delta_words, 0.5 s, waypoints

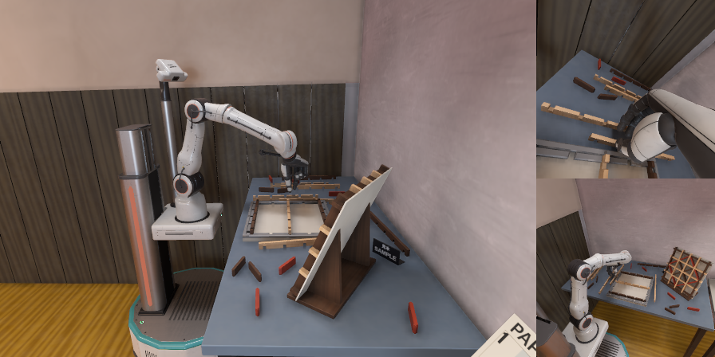R 98 466 1371, 3 100 6, 36 -7 93, 12, tips 21 50 176, 34 83 178, 9 84 177, -14 57 94, -30 56 85. Base. Camera 554, -1 29 96, 100 3 0

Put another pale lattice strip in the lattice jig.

R right 6 down 13 away 58 ccw 18 close 1t500500500i500500500m500500500r500500500l500500500 B500500500
